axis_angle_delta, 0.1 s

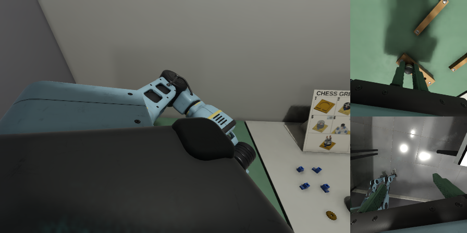R 350 -508 434, 0 0 -100, 0 -100 0, 110. L 351 267 31, 0 1 -100, 99 10 0, 18. Base. Head 70 40. Camera 79 80 623, 26 72 -64, 94 -34 0

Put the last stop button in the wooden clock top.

right position: 0.0 0.0 0.0
left position: -0.2 0.3 1.9; rotation: -0.06 -0.20 0.98 0.3; gripper: 0.0
base: 0.0 0.0 0.0
